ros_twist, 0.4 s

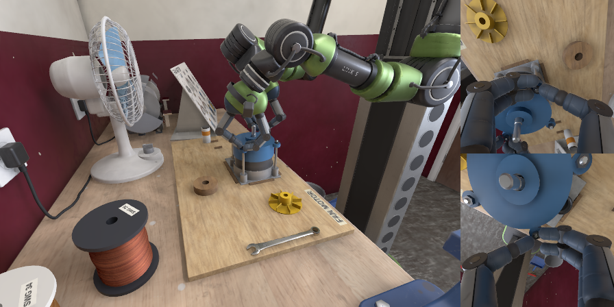R 456 40 109, -3 5 -100, 53 -84 -5, 5, tips 0 -12 130, 12 11 131, -12 10 131. L 554 134 108, 5 -2 -100, 91 -41 6, 3, tips 0 11 128, 12 -7 129, -12 -11 131. Base. Camera 721 562 322, -27 -86 -44, -95 32 -3

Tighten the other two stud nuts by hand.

right_twist: {linear: {x: -0.001, y: 0.000, z: 0.000}, angular: {x: 0.00, y: 0.00, z: 0.00}}
right_gripper: {position: 0.000}
right_thumb: {thumb_x: 0.000, thumb_y: 0.011, thumb_z: 0.000}
right_index: {index_x: 0.000, index_y: -0.011, index_z: 0.001}
right_middle: {middle_x: 0.000, middle_y: -0.012, middle_z: 0.000}
left_twist: {linear: {x: -0.002, y: 0.001, z: 0.001}, angular: {x: -0.01, y: 0.01, z: -0.01}}
left_gripper: {position: 0.001}
left_thumb: {thumb_x: 0.000, thumb_y: 0.008, thumb_z: 0.003}
left_index: {index_x: 0.000, index_y: 0.008, index_z: 0.003}
left_middle: {middle_x: 0.000, middle_y: 0.013, middle_z: -0.002}
cmd_vel: {linear: {x: 0.000, y: 0.000}, angular: {z: 0.000}}
